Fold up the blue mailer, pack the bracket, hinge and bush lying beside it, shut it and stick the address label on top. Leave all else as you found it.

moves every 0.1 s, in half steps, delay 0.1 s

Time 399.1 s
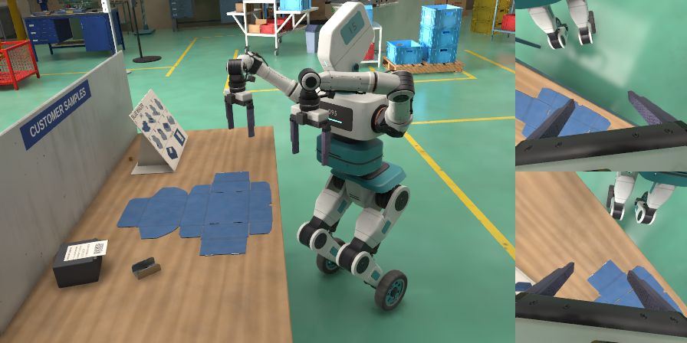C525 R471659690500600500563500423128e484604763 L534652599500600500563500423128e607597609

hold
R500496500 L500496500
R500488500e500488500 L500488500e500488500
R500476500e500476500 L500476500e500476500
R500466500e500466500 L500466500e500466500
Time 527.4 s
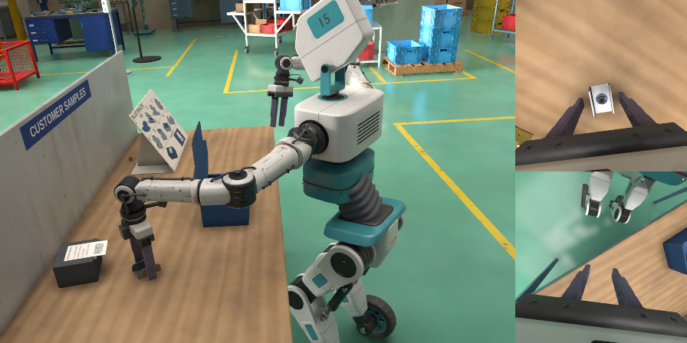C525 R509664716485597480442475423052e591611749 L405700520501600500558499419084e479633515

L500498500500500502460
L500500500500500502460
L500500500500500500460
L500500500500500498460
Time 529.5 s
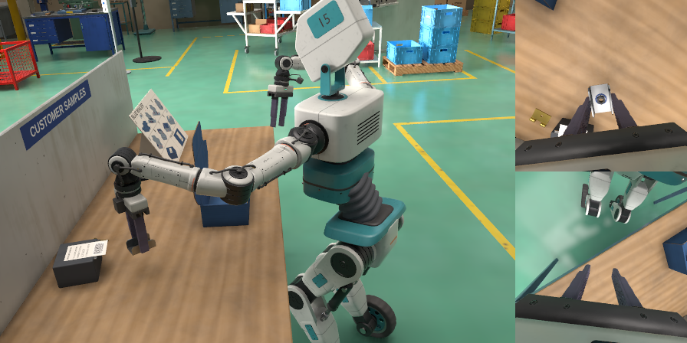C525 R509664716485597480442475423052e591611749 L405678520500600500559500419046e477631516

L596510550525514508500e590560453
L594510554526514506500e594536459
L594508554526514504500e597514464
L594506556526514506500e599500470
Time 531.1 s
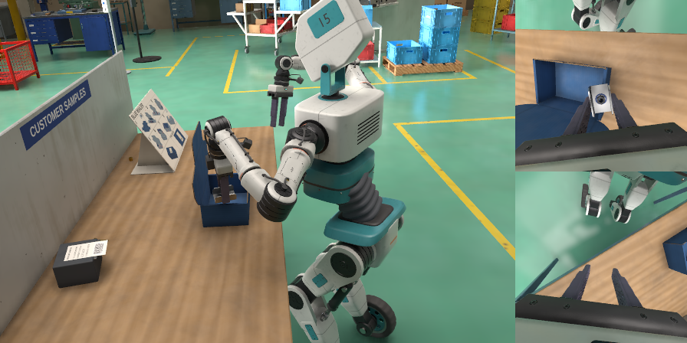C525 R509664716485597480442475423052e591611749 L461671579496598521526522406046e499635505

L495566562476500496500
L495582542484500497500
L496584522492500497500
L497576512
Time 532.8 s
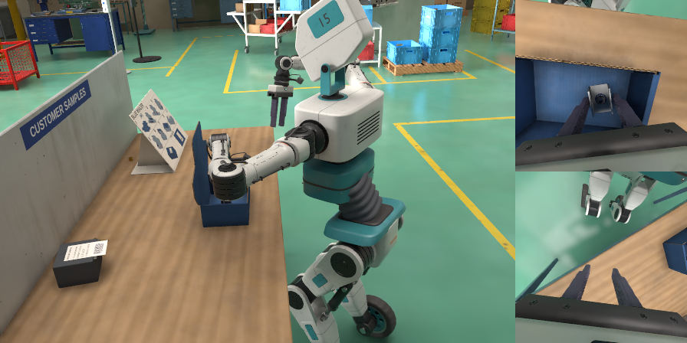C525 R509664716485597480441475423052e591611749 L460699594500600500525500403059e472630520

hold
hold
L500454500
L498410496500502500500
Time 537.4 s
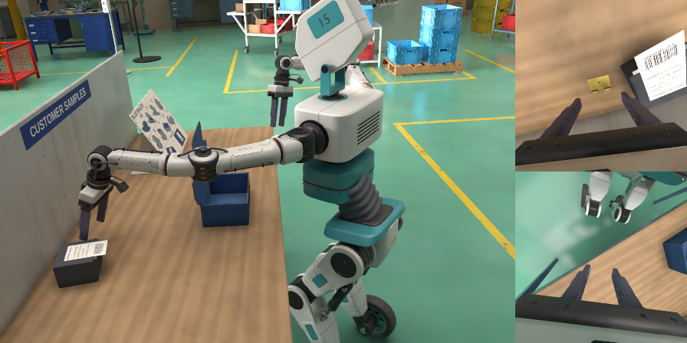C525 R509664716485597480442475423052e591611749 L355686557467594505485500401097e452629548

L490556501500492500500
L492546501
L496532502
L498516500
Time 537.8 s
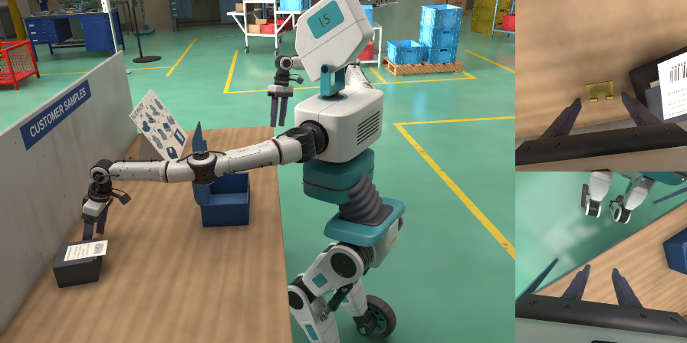C525 R509664716485597480442475423052e591611749 L353698557466594503491500400097e451634553

hold
L500500500
L500500498500500500460
L500500498500500500460
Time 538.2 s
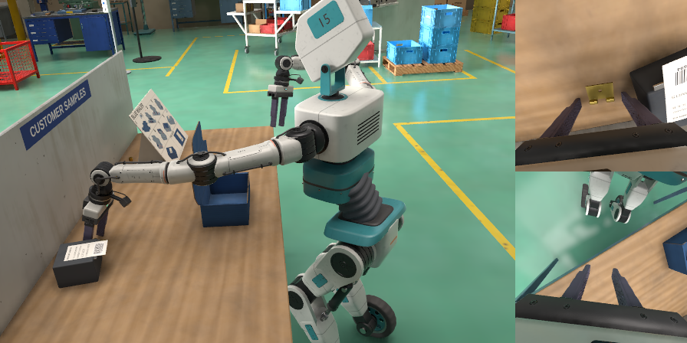C525 R509664716485597480441475423052e591611749 L353699557466594503491500400097e451635553

L500500502500500500460
hold
L500500500500500500460
L500500500500500500460
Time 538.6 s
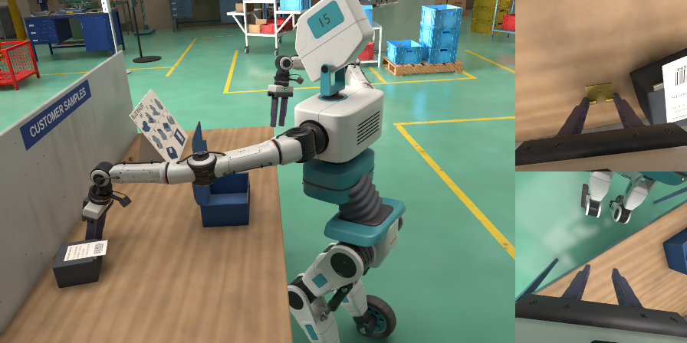C525 R509664716485597480441475423052e591611749 L353699557466594503491500400060e451635553

L500500500500500500490
L500500500500500500490
L500498500500500500490
L502482498
L504462498
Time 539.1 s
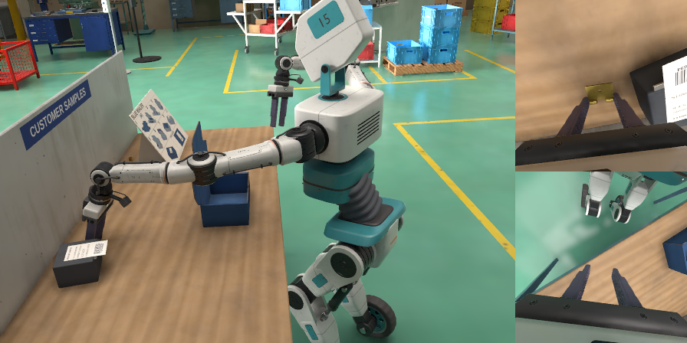C525 R509664716485597480442475423052e591611749 L353699557466594503491500400059e451635553

L506444498
L506432500
L508428501
L508430501
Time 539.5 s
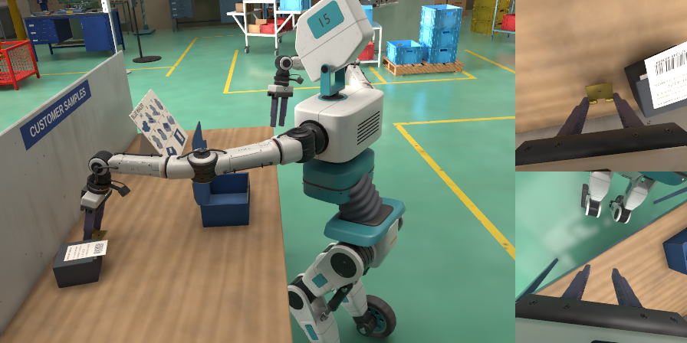C525 R509664716485597480442475423052e591611749 L354688557466594503491500400059e451630551

L504456498
hold
hold
hold
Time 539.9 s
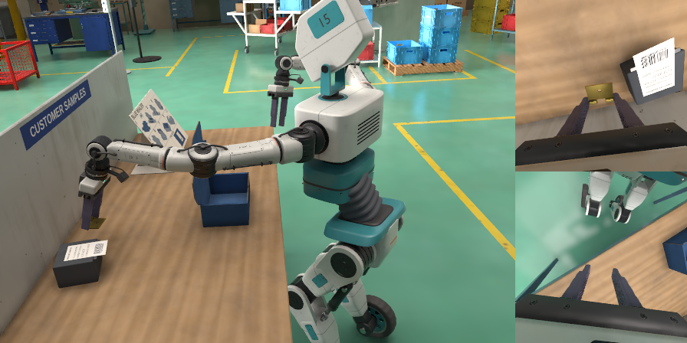C525 R509664716485597480442475423052e591611749 L355678557466594503491500400059e452627550

hold
hold
L528468522508502499500
L559436543518502497500e530486430
L572422546520502496500
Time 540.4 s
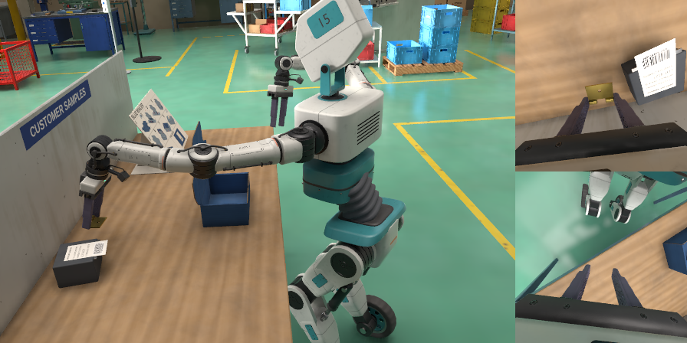C525 R509664716485597480441475423052e591611749 L357676559467594505490502400059e453627547

L572426548523504494500
L570428550523504494500
L572426550521504494500
L572426550521504494500
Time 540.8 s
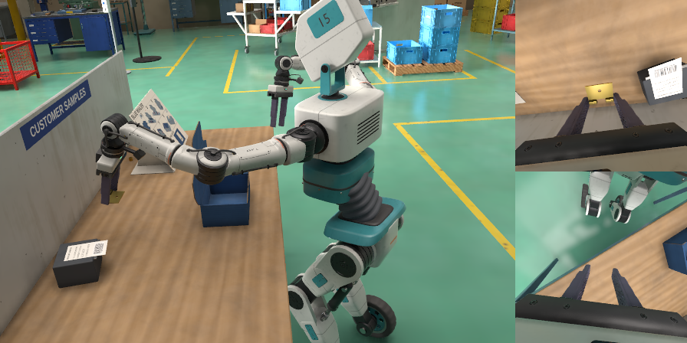C525 R509664716485597480441475423052e591611749 L372659569469593521489518402059e460624535

L572426550521502494500
L572428550521502494500
L574428550521504494500
L574428550518504495500
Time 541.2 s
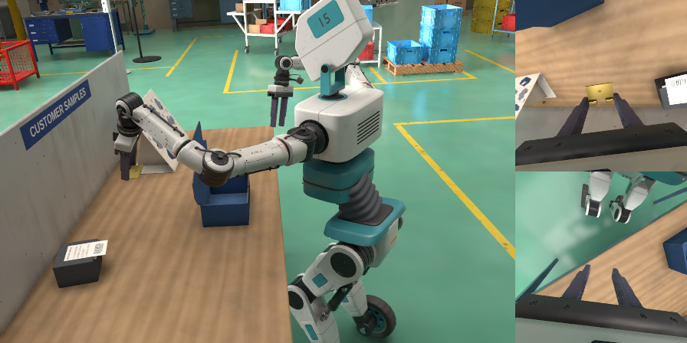C525 R509664716485597480441475423052e591611749 L388643580473590535488533406059e463624530

L574430550516504495500
L576432552516504495500
L578436553516504495500
L580438551514502495500
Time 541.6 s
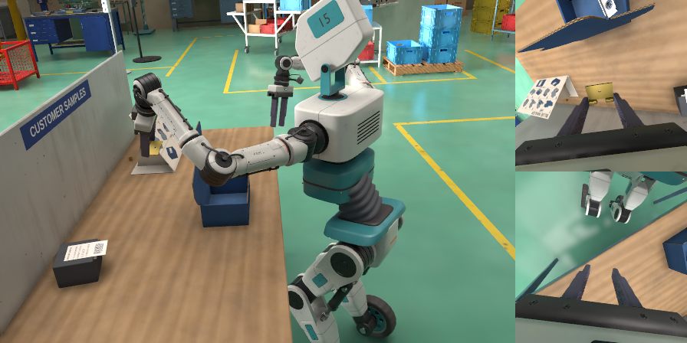C525 R509664716485597480441475423052e591611749 L404628591476585547487545412059e465622528

L582442551512502495500e500482504
L586448553510504495500
L586454553508504495500
L588466553
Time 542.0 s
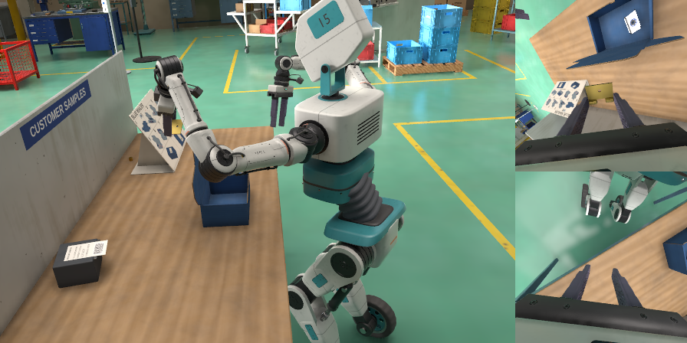C525 R509664716485597480441475423052e591611749 L420617601479582554487552416059e465620529

L590480554498504498500
L588504551492506499500
L582532547486506501500
L567564536480504502500
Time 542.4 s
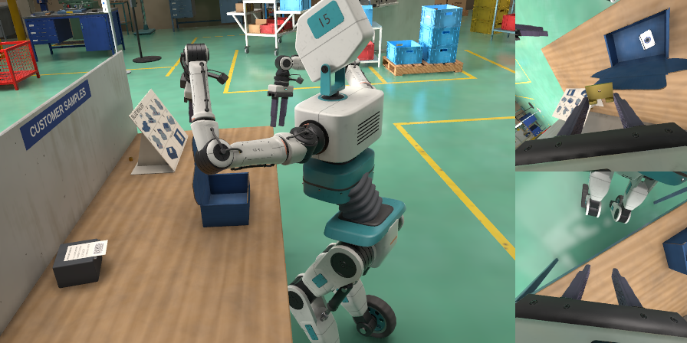C525 R509664716485597480442475423052e591611749 L442612614481582554485552416059e462616533

L550588522476504504500e495500508
L533602511473504506500e498506500
L520606502473504508500
L512608497475504508500
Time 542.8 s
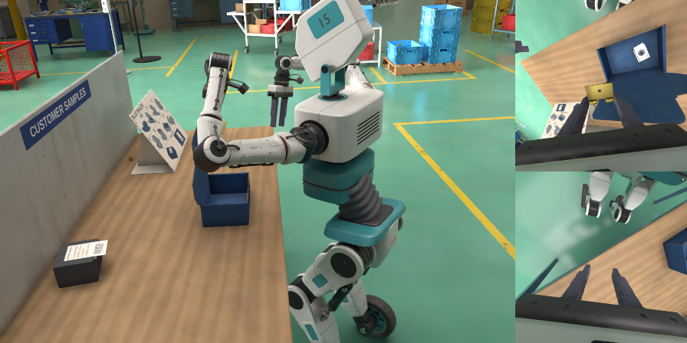C525 R509664716485597480442475423052e591611749 L454629620479590539482535408059e461616535

L506608495477504510500
L502608494477504510500
L500606494479502508500
L496606496483502507500
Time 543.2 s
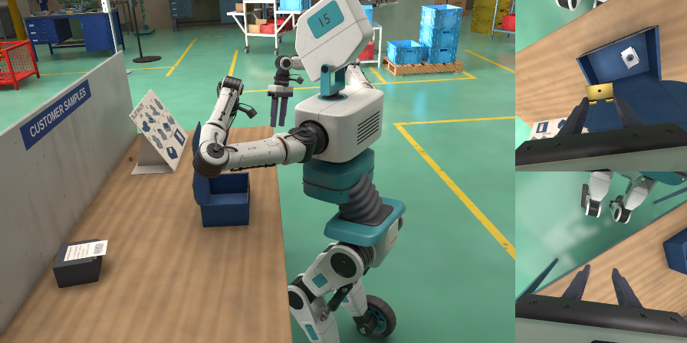C525 R509664716485597480442475423052e591611749 L455654619473594522477516404059e459620536

L492606495485502507500
L490606497490502505500e496526502
L490604499492502503500e498522504
L490594499494502503500
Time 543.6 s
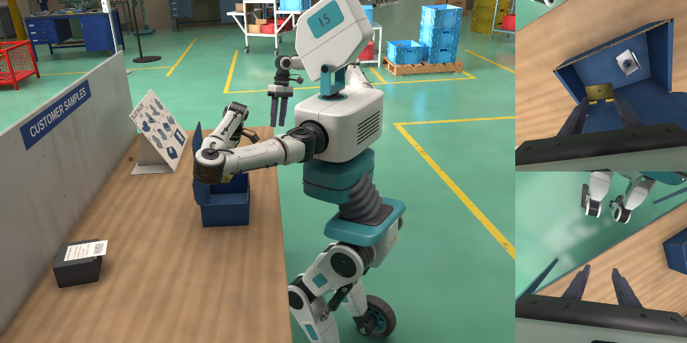C525 R509664716485597480442475423052e591611749 L454678618469594512475504403059e458626538

L490578501
L492558501498502502500
L494540500500500500513
L496520500500500500500
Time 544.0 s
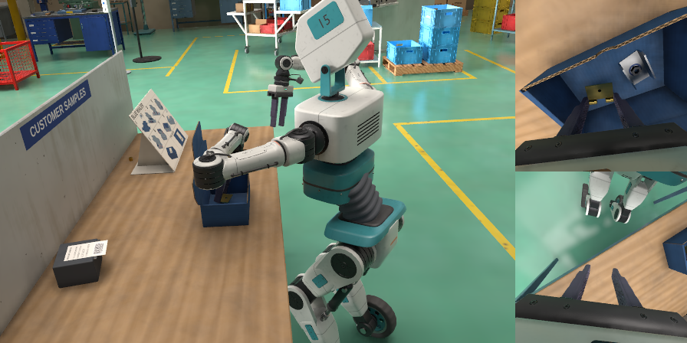C525 R509664716485597480441475423052e591611749 L452696618467594509474500403059e457631539

L498506500
hold
hold
L500500500
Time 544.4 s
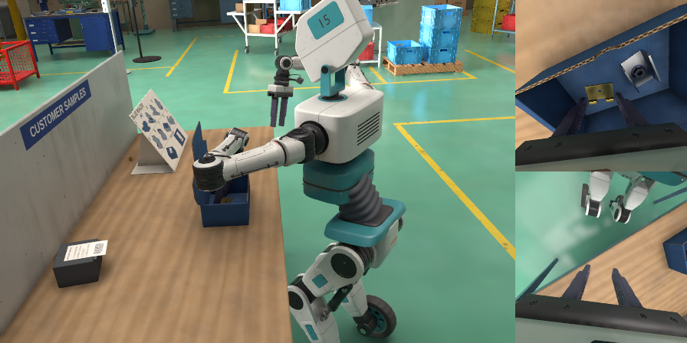C525 R509664716485597480442475423052e591611749 L451698618467594509474500403072e457632539

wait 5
L500500498
hold
hold
hold
R529518516495512510500 L508456499
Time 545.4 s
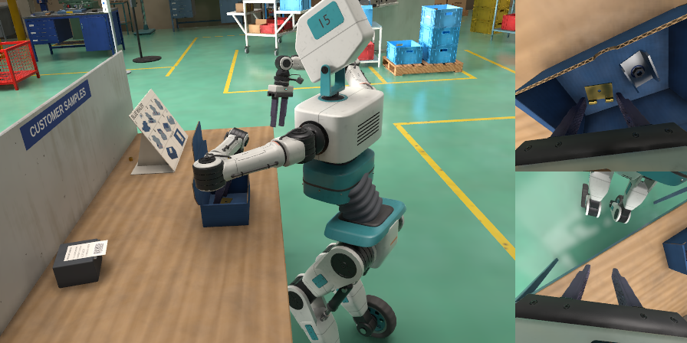C525 R509664716485597480442475423052e591611749 L451698618467594509474500403072e457632539

R559538535488524519500 L516412497500502498500
R575544544486528521500 L522394502500504496500
R573542542486528521500e644550476 L520400504499506490500
R569542540488528521500 L517420513498512480500
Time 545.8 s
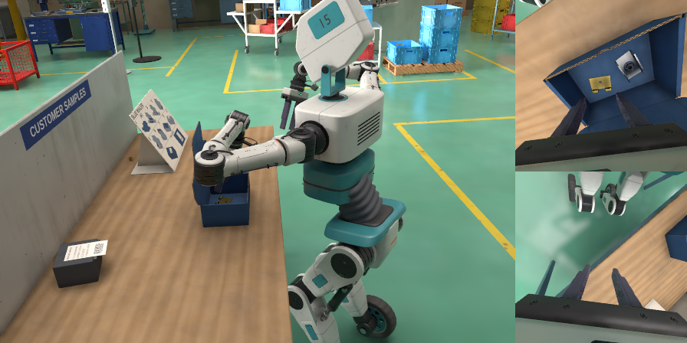C525 R522672723469592476434461436052e612620749 L455680618469595510472501404072e457628539

R571542542488528521500 L522438524498518474500
R573542544488528519500 L530462523500522472500
R574538546488528519500 L539480513502524472480
R576536546488530519500 L554484496506524474500
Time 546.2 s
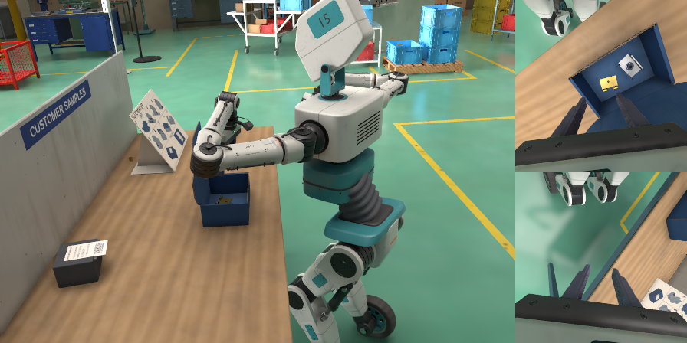C525 R537681733449583477430445455052e642630737 L461669622490599512459507409072e455623542

R578536549489530517500e582530408 L568480481510526477500
R582534549489530515500e570530407 L571478466512528477500
R584532551491532515500e556528408 L563478461510526477500
R586526551493532511500 L538486475505516486500
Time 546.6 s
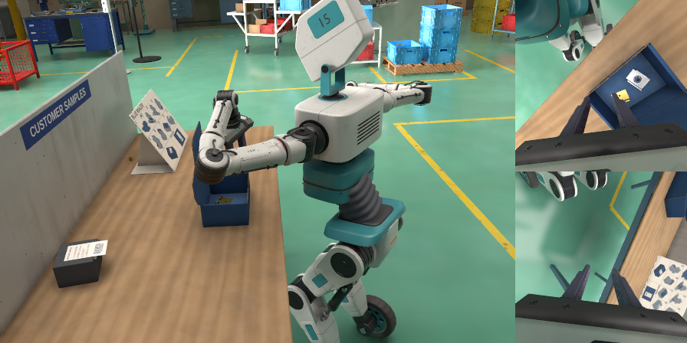C525 R555689743434573484430432477052e661637717 L475664617511597520444522420052e460624535

R586520553493532509500 L513496491
R590516555494532505500
R592508554496532502482e519510441
R592500554496534496500e514504451 L500500500
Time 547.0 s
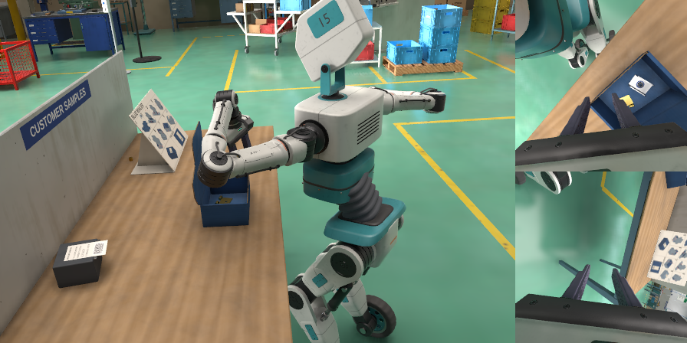C525 R572693754427568496432427495052e670641699 L478663615515597521441526423052e463625531

R592492554499534492476
R590486550499534488500
R587482545499534484500
R581476543499534482500
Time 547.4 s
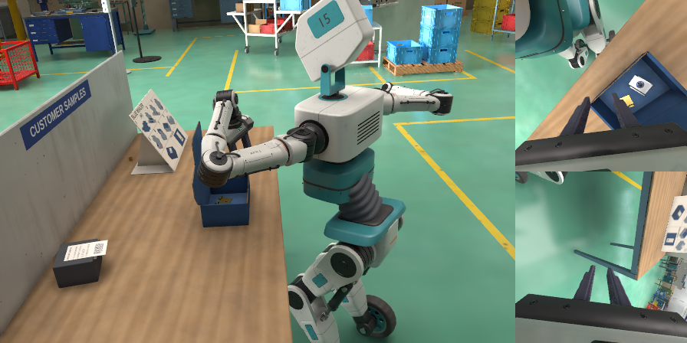C525 R595691766433573515429431517028e672639689 L478663615515597520442525423052e462625531

R573474538500532480500
R568472532500530480500e505462488
R564470527500530478500e501460492
R560468525500530476500e498452498
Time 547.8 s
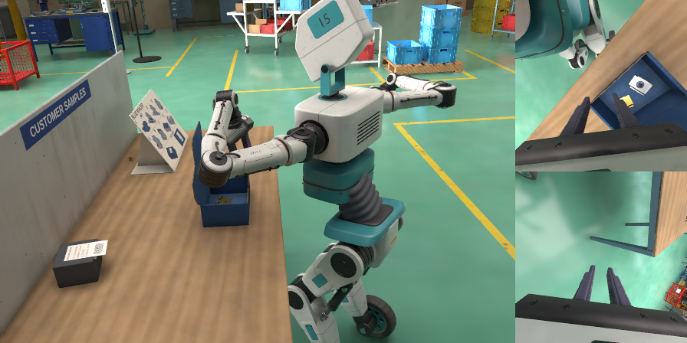C525 R611684774450582529426442535028e674631686 L478663615515597520442525423052e462625531

R557466521500528476500e496450502 L500500500
R555466517498528476500e496452500
R555466515498528476500
R551466512498528476500
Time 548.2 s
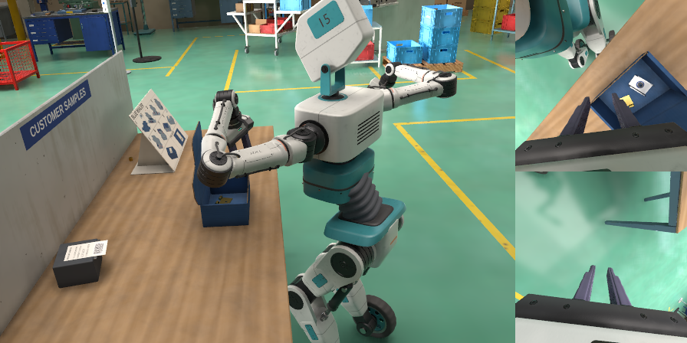C525 R624677779474589537426457552028e673620685 L478663615515597520442525423052e462625531

R549464510498528476500
R550464508498528474500
R550464506498528474500
R548462504498526476500
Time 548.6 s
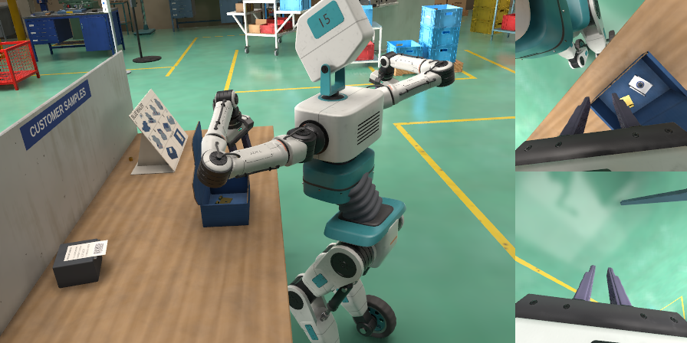C525 R635669781500592538432472568028e670609688 L478663615515597520442525423052e462625531

R548462502498526476500
R546462502496528476500
R544462502496528476500
R544462500498528476500
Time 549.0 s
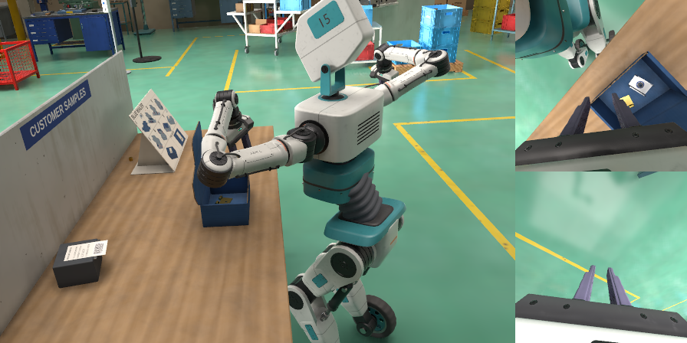C525 R645660781524591534444485581028e666600692 L478663615515597520442525423052e462625531

R544460498498530476500
R544460498498530476500
R542460499498528476500
R542460497500528478500
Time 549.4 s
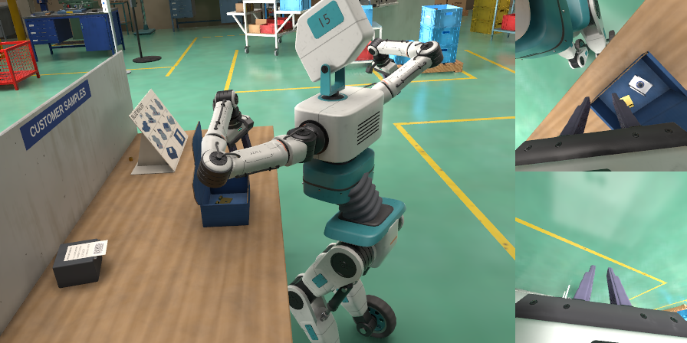C525 R655651781547585524462495592028e660592698 L478663615515597520442525423052e462625531

R543458495500530478500
R541458495500530478500
R539458495500530478500
R539458495500530478500
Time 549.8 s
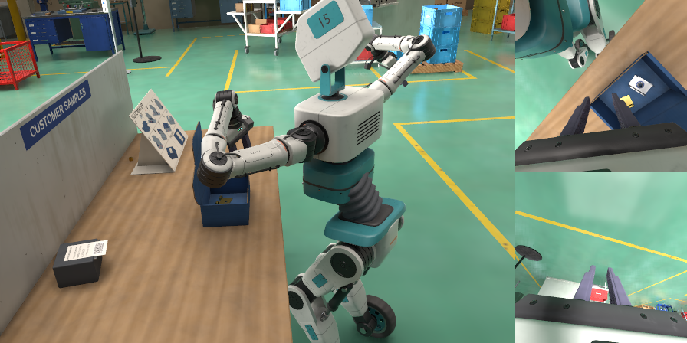C525 R664642780564576511483500599028e654587704 L478663615515597520442525423052e462625531

R539458495500530478500
R539458495502532480500
R535462495502530480500e460478527
R520476496501516488500e467478515
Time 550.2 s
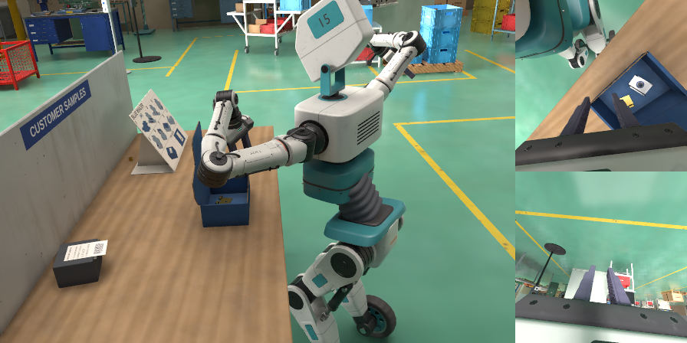C525 R673633779576565494508500600028e647584711 L478663615515597520442525423052e462625531

hold
R502498500500500498500
hold
hold
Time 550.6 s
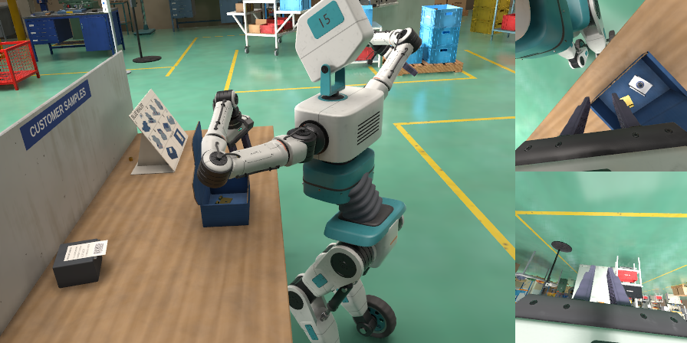C525 R675631778578561490512500599028e643581713 L478663615515597520442525423052e462625531

hold
B500500502
B500500506
B501500511
B501500516
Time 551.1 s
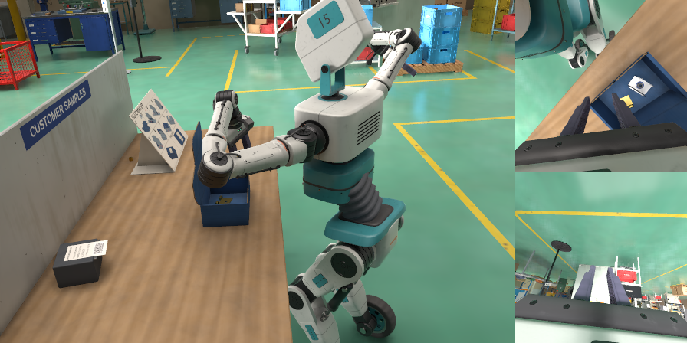C525 R674631779578561491512500599028e642581714 L478663614515597520442525423052e463625530

B501500520
R498500500 B501500525
B501500529
B502500533
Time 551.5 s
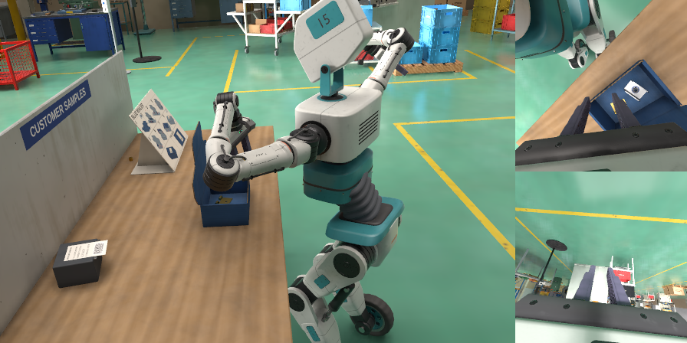C525 R665631785579561495507500600028e636581718 L478663610514597521446525420052e468625524

B502500537
B502500541
R500500500 L500500498 B502500545
B502500549
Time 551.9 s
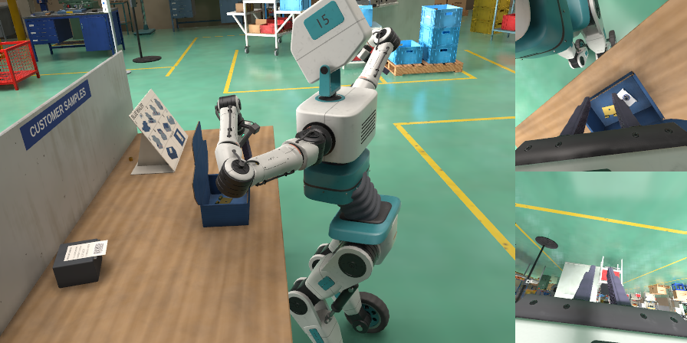C525 R642631795579561505494500600028e623581726 L479663599511597523456525414052e479625514

R498500502 B502500553
B503500556
B503500559
B503500562
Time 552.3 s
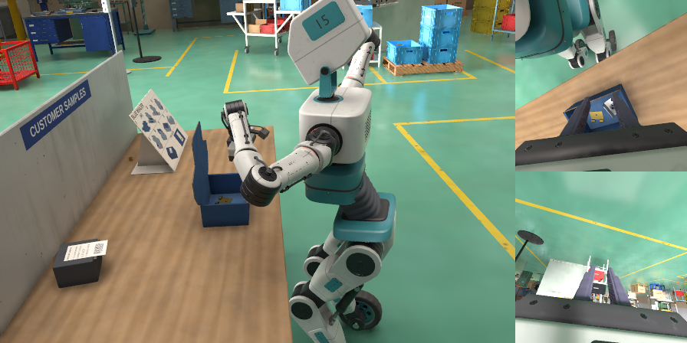C525 R612631805577561517478500598028e604582734 L483663585507597524471525408052e496625501

B503501566
B504501569
B504500571
B503500573
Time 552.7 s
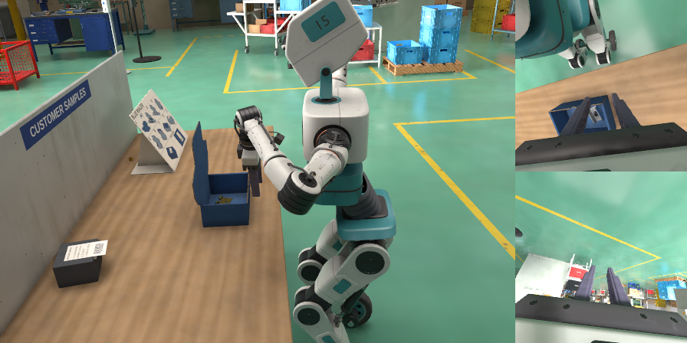C525 R572631811572561532459500591028e579582739 L490663569502597525490525404052e520625489

R500500500 B503500576
B504500578
B504500579
L500500500 B504501581
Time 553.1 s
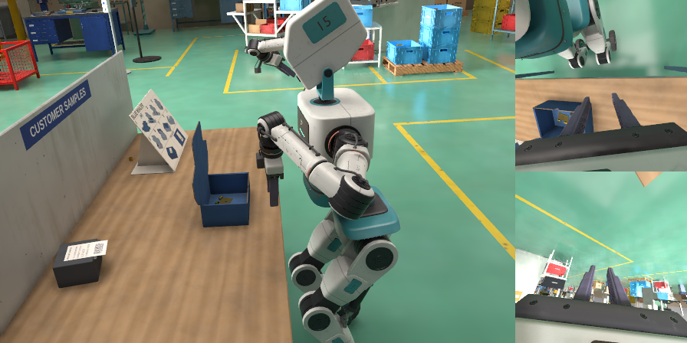C525 R526630807563561548439500579028e549581738 L502663552496597525513525404052e550625482

B504501583
B504500584
B504500584
B504500584
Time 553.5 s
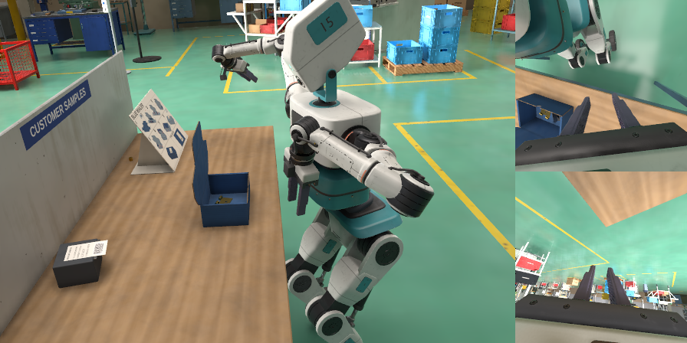C525 R479630790549561562421500561028e518581730 L520663538490597523536525410052e584625482

R500500500 L500500500502498500500 B504500585
B504500586
L502500500500500500500 B504501586
B504501585
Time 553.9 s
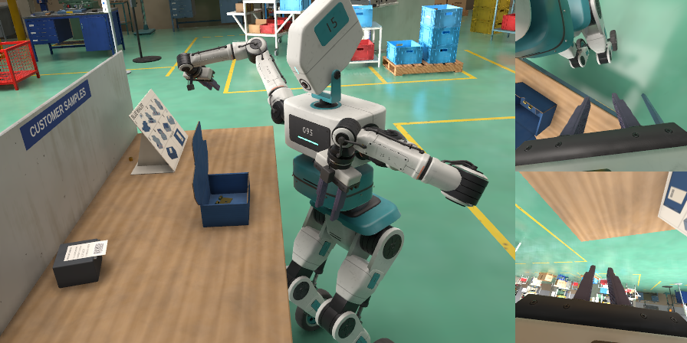C525 R435631761531561573408500539028e489582713 L541663529484596521559526424052e618625491

B504500584
B504500583
B504500583
B504500582
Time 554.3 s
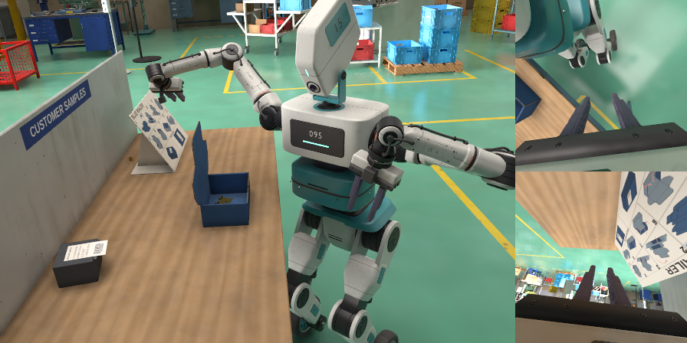C525 R401631722511561578401500513028e466582690 L564663525479597516577526441052e648625509

B504500580
B504501578
B504501576
B503500573
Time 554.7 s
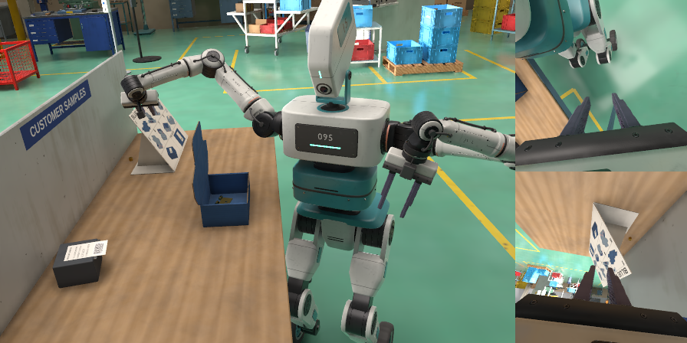C525 R379631678491561579401500489028e450582663 L586663527476597510589526462052e671625532

B503500571
B503500569
B503500566
B503500563
